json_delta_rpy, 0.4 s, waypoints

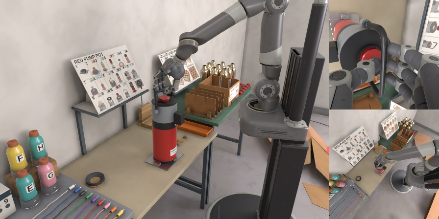R 554 41 441, 46 -18 -87, 81 -32 50, 6, tips 0 -16 175, 30 13 177, 0 13 178, -30 13 178. Base. Camera 287 1308 930, 18 -89 -42, -98 -20 -1

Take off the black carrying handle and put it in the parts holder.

{"arm": {"position": {"x": 3.0, "y": -12.2, "z": 53.0}, "grip": 0.00, "thumb": {"thumb_x": 0.0, "thumb_y": 28.1, "thumb_z": -14.7}, "index": {"index_x": 0.0, "index_y": -14.0, "index_z": -6.0}, "middle": {"middle_x": 0.0, "middle_y": -14.8, "middle_z": -6.0}, "ring": {"ring_x": 0.0, "ring_y": -14.7, "ring_z": -6.0}}}
